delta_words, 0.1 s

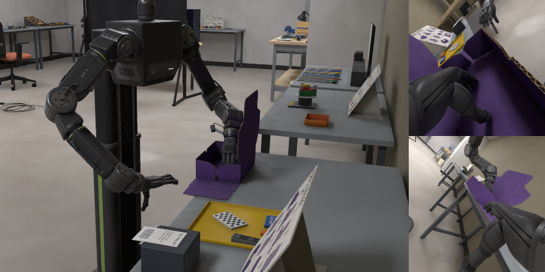R -137 652 1550, 34 89 29, 62 -45 64, 81, tips 13 -31 89, 18 110 90, 3 111 91, -11 111 88, -26 105 69. L 97 623 1785, 1 100 -1, 12 1 99, 64, tips 12 -1 105, 17 -78 105, 3 -77 105, -10 -78 102, -23 -78 90. Base. Camera 1458, 1 27 96, 100 -2 0

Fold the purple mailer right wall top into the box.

R right 11 down 52 near 9 tipaway 2 cw 2 tipright 2t500500501i500500501m500500500r500499499l500501500 L right 1 down 10 away 1 tipaway 1 open 4t502499501i500500500m497490501r500500500l500499500 B500500500
